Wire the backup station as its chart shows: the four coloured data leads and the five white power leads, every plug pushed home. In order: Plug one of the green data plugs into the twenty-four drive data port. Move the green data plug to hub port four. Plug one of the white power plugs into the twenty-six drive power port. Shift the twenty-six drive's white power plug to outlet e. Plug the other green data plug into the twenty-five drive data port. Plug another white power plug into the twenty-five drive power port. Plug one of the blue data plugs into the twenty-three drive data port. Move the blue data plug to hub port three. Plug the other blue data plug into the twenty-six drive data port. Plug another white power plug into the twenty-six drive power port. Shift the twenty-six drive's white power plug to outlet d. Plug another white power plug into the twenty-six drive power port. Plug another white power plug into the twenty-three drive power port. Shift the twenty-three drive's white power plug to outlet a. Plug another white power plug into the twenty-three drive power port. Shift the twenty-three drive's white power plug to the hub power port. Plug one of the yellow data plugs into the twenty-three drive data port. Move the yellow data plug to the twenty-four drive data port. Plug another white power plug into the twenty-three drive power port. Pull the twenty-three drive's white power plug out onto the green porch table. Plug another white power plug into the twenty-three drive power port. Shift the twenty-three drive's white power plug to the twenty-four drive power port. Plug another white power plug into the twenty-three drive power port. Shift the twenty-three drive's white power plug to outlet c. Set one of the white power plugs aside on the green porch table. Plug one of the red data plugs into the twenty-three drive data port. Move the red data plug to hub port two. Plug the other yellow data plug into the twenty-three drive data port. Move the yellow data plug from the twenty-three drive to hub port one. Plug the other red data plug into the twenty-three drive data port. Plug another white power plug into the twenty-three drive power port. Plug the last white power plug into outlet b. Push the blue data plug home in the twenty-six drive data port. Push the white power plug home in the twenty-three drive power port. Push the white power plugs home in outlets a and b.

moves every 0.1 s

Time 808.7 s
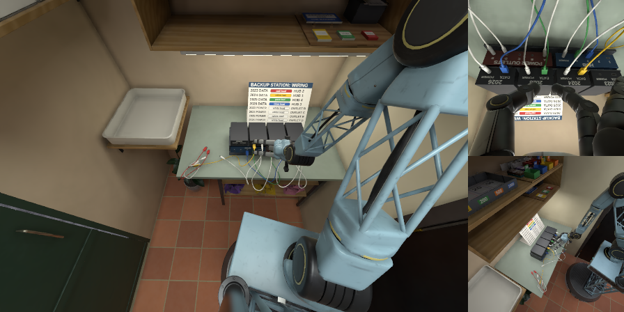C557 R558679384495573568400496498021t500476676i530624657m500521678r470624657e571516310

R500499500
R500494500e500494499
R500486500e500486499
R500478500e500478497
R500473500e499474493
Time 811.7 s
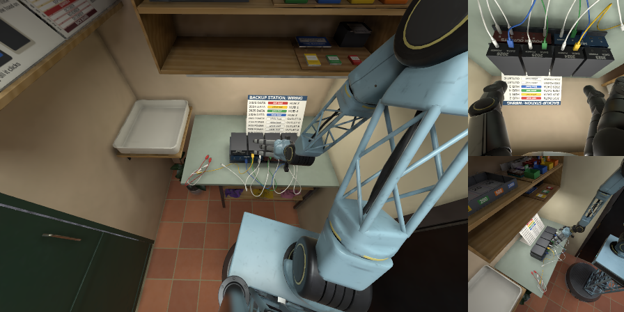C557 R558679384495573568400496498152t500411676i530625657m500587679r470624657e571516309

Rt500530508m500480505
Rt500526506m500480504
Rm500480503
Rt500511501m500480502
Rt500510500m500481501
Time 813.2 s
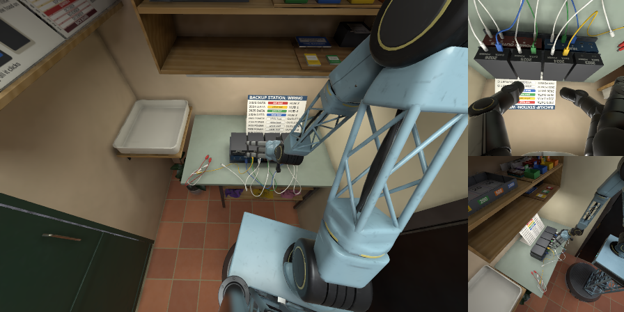C557 R546682383495577564400497496066t500446676i530625657m500534663r470624657e564517312

R458511497491498497500t500510494m500491495e468502504
R460510497491497497500t500512489m500491498e466502503
R461510497492497497500t500512485m500495500e463502502
R462510498493497497500t500511486m500495500e463504503
R464512499493497497500t500510491e462506503
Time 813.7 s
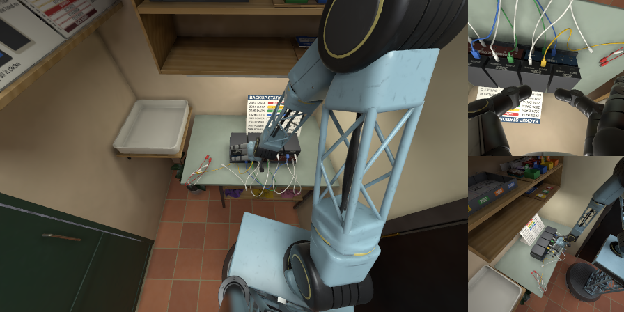C557 R526688381497585553400502492038t500464660i530625657m500525660r470624657e546519314

R465513500493497497500t500508496m500498500e461507503
R464515502493497498500t500506499
R463518503492497498500t500505500
R464521505492497498500t500505500
R460527508491495499500i500499500m500497499r500499501
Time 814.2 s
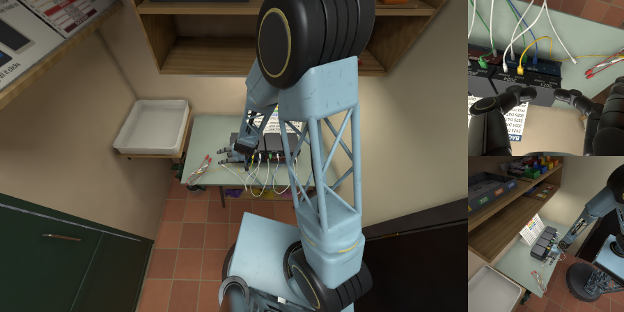C557 R507697383498591541401504486028t500472658i530624657m500523660r470624657e525525317

R457534512489494499500t500501500i500500499m500499500r500501500
R456540516488493499500i500501499
R456541517488493500500t500501500m500501500
R463541515489493501500
R470540514490493501500m500501500e474542523
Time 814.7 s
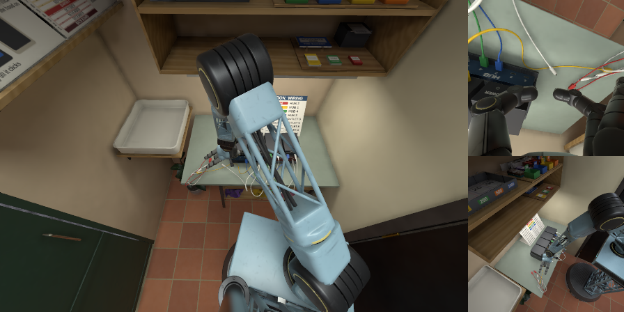C557 R486718390495598520404500473026t500474658i530625656m500523660r470623658e499544325

R479538511492493501500t500501500r500502498e484539524
R485536507493494501500e494534524
R494531503496496502500e502526522
R500524501e505519518
R501514499500500501500e506509511
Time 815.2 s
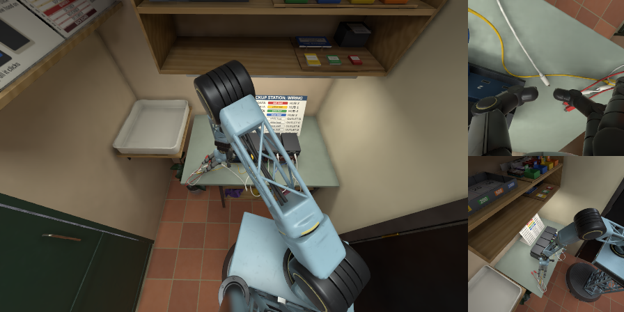C557 R480734392492599511406496466026t500474658i530625657m500523660r470623659e494561335

Re505503506
hold
hold
hold
hold
R500501500
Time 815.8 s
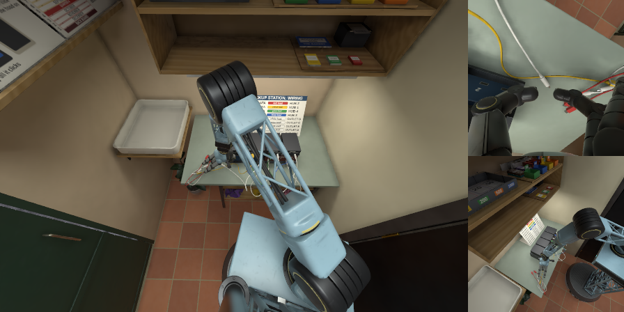C557 R481734392492599511406496467026t500474658i530625657m500523660r470623659e495562336

R500503501
R499505502
R499505502
R500505501
R500506501
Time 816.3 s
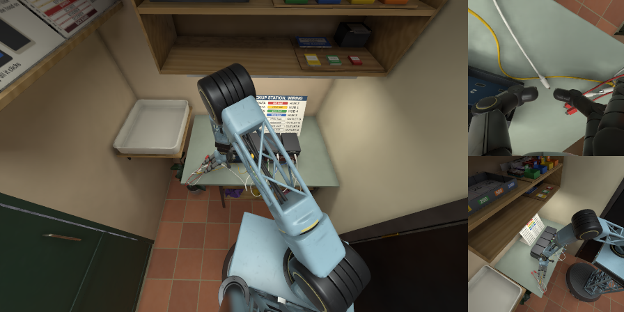C557 R480737393492599511406496467026t500474658i530625657m500523660r470623659e495564338

R500506501
R500506501
R500505502
R500505502
R500505502
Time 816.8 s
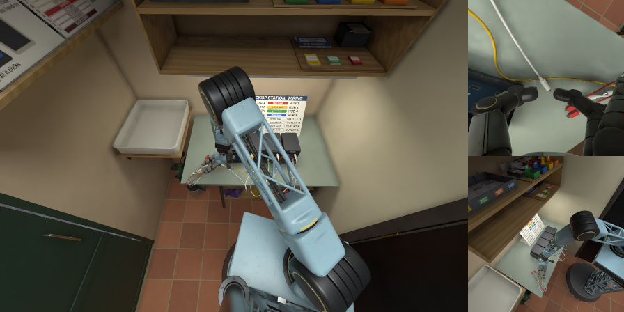C557 R480740394492599511406496467026t500474658i530625657m500523660r470623659e495566339

R500506501
R500506501501499500500
R500506501
R500506501
R500505501
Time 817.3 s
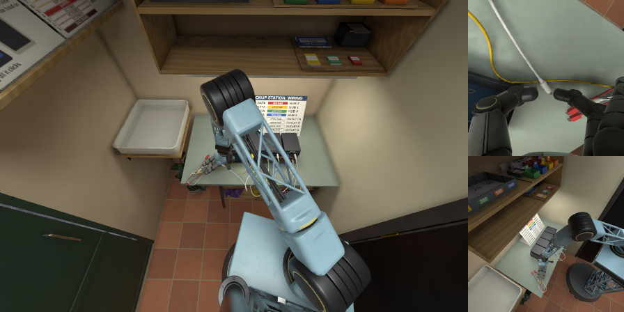C557 R480743394492599512406497466026t500474658i530625657m500523660r470623659e495569341

R499504501
R499504500
R500505500
R500505500
R500505500
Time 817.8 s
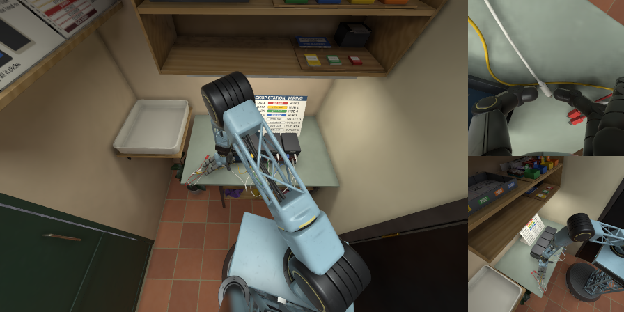C557 R480745394492599512406497466026t500474658i530625657m500523660r470623659e495571342

R500505500
R501505500
R500500500t500500501
hold
hold
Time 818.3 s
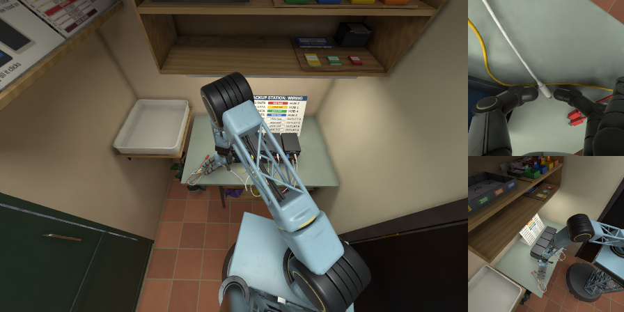C557 R480746395493599513406497466025t500475658i530625657m500523660r470623659e495571342

hold
hold
hold
R501500500t500503500m500498500r500502498
Rt500505500m500495500
hold
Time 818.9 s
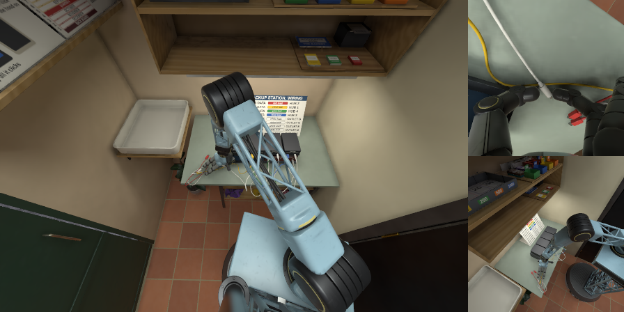C557 R480746395492599512406497466020t500477658i530625657m500520660r470622659e495571343

Rt500504500m500495500
Rt500503500m500495500
Rt500503500m500495500
Rt500504499m500495500
R500500500m500495500
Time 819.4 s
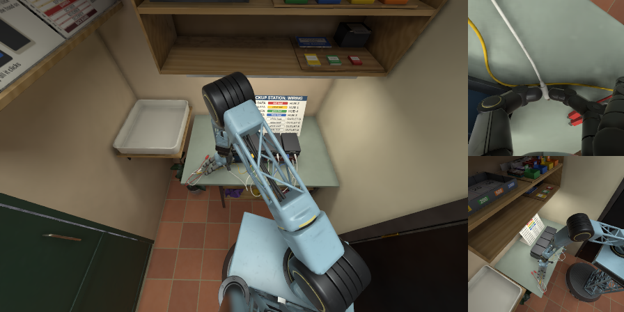C557 R480746395492599512406497466009t500482658i530625657m500514660r470622659e495571343

Rt500499500m500495500
R500501500t500503498i500498502m500493496r500502498
Rt500510494i500494505m500484489r500499501
Rt500518489i500493506m500476482r500495504
Rt500518488i500493506m500475481r500492506
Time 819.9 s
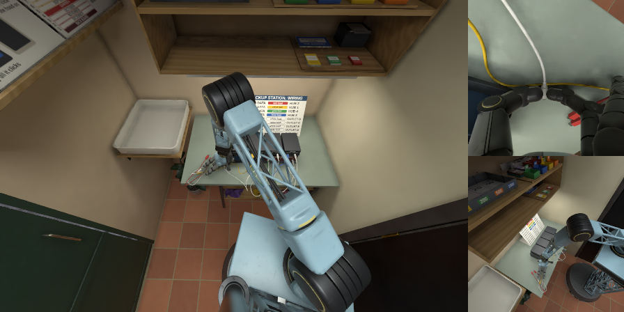C557 R480746395492599512406497466005t500483658i530620661m500511659r470619662e495572343

Rt500520487i500492506m500473480r500491507
Rt500520487i500492506m500472480r500492506
R501501500i500492506r500492505
Ri500492505r500493505
Rt500520487i500492505m500470479r500493504
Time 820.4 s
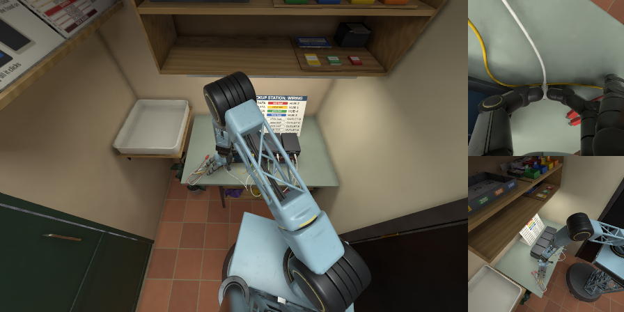C557 R480746395491599512406496466004t500484658i530612667m500511660r470609669e496572343

Ri500493504r500493504
Ri500492505r500496503
R501501500t500521486i500492505r500494503
hold
Ri500492505m500469477r500500499
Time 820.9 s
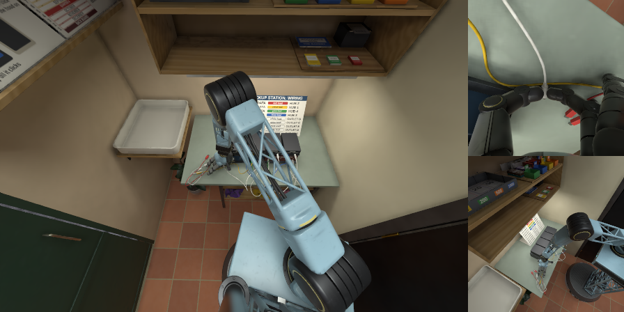C557 R480746395491599512406496466004t500484659i530609669m500511661r470600674e497571344

Rt500521486i500492505r500498501
Rr500496502
R500499500500500500500
R500497500500500499500
R501494500
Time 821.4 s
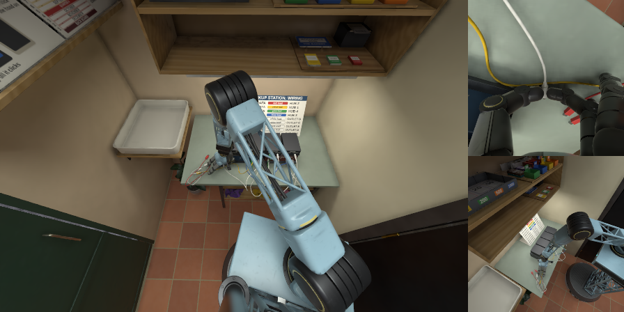C557 R479745394491599511406495466004t500484659i530605672m500511661r470597676e497571343

R500489499
R501483500501500499500
R500478501
R499480500
R499489499
